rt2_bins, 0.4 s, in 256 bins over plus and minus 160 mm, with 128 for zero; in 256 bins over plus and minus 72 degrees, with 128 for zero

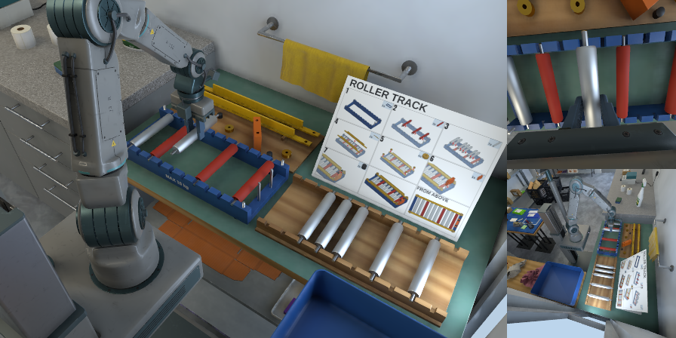R 446 112 127, 1 0 -100, 0 -100 0, 27. Base. Camera -247 -539 912, 59 39 -70, 56 -83 1

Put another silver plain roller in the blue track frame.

0 128 201 118 128 128 128 255 128 128 128
